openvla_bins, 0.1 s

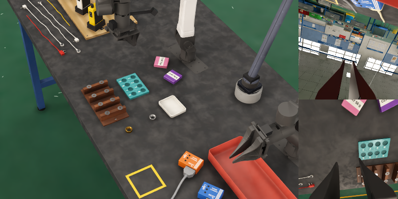R -69 -229 1925, -5 74 67, 55 58 -60, 44. L 258 179 1508, -89 37 -26, 45 70 -55, 15. Camera 2207, 1 -70 -71

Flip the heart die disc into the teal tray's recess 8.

119 135 120 124 120 137 150 122 120 130 120 137 134 53
